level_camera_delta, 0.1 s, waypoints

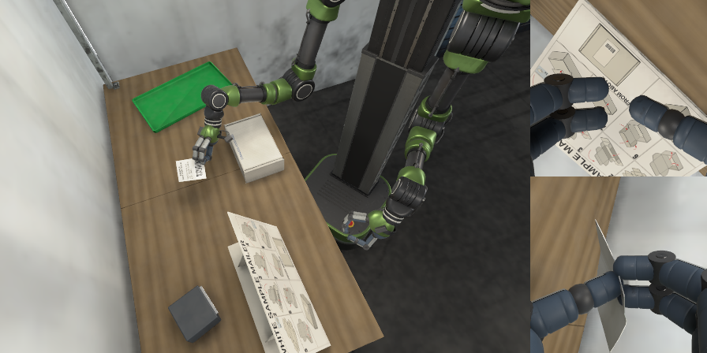R -273 923 612, -31 31 -90, -10 -95 -29, 0, tips 0 -6 128, 12 5 130, -12 6 130. L 210 988 372, -85 53 -7, 42 60 -68, 14, tips 0 16 129, 12 -15 131, -12 -14 130. Base. Camera 1114, -4 86 52, 100 5 0

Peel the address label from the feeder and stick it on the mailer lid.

R521500440499502500500t500513492i500486491m500485488 L500500500501501500501t500499500i500499500m500500500 B490490479
